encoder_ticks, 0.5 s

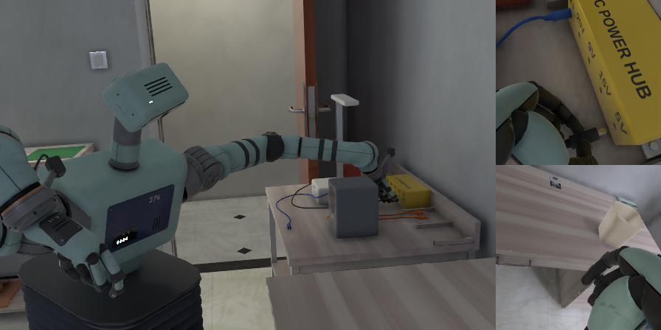R joints 101 108 -53 107 141 -90 55, 507 -334 274, -14 24 -96, 98 14 -10, 37, tips 13 5 95, 12 73 96, 5 37 62. L joints -10 89 22 65 96 -73 156, 427 785 25, 71 11 -70, 63 -54 56, 2, tips 14 -27 90, 15 -47 92, 5 -37 53. Torso joints 94. Base. Camera 1031 -632 574, -63 73 -26, 77 64 -6
3194,3271,1446,3261,3649,1022,2670,37,13,5,95,12,73,96,5,37,62,1932,3060,2295,2789,3141,1219,3825,2,14,-27,90,15,-47,92,5,-37,53,94,0,0,2048

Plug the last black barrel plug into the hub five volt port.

3194,3271,1446,3261,3649,1022,2671,38,13,5,95,12,73,96,5,37,63,1979,3051,2260,2764,3111,1258,3801,0,15,-33,88,16,-41,89,5,-38,53,94,0,0,2048
